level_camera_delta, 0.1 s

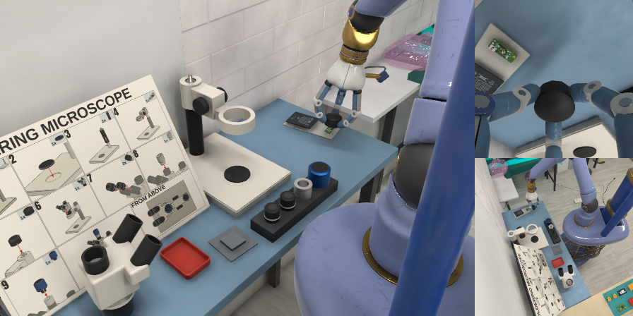R 215 588 962, -19 98 -4, -32 -10 -94, 32, tips 0 -24 146, 21 12 146, -21 12 145. Base. Camera 678, -1 59 81, 100 2 0

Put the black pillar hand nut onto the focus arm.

R462466498500494500485t500516493i480488490m519490491
